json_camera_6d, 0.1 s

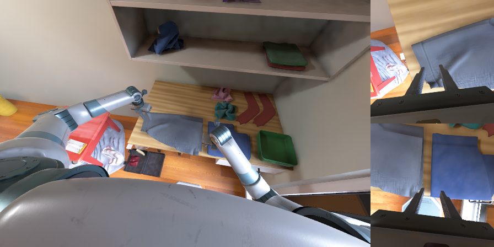R 159 140 773, 3 35 94, 98 19 -11, 50. L -286 -41 920, 2 48 88, 97 20 -13, 44. Base. Head 10 58. Camera 1641, 0 -53 -85
{"right": {"position": [0.159, 0.140, 0.773], "rotation": [0.218, -0.918, 0.330, 0.975, 0.193, -0.107], "gripper": 0.050}, "left": {"position": [-0.286, -0.041, 0.920], "rotation": [0.238, -0.856, 0.459, 0.971, 0.202, -0.126], "gripper": 0.044}, "base": [0.000, 0.000, 0.000], "head": [0.174, 1.013]}

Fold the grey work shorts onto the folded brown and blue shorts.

{"right": {"position": [0.200, 0.150, 0.757], "rotation": [0.181, -0.939, 0.292, 0.982, 0.159, -0.096], "gripper": 0.050}, "left": {"position": [-0.295, -0.054, 0.923], "rotation": [0.187, -0.877, 0.443, 0.982, 0.161, -0.095], "gripper": 0.044}, "base": [0.000, 0.000, 0.000], "head": [0.174, 1.013]}
